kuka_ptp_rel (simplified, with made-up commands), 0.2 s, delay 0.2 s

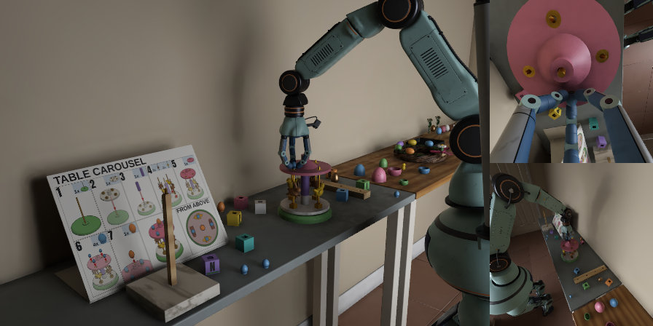R joints -1 19 102 0 50 -122, 468 8 982, 0 0 -100, -54 84 0, 13, tips 0 -14 146, 13 7 146, -13 7 146. Torso joints 265. Base. Camera -99 1247 1354, 50 -83 -26, -86 -51 -2

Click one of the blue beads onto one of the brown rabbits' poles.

GRIP(30.5)
SET_thumb({thumb_x 0.0, thumb_y 4.1, thumb_z -4.1})
SET_index({index_x -4.6, index_y -2.5, index_z -6.1})
SET_middle({middle_x 4.7, middle_y -2.7, middle_z -7.2})
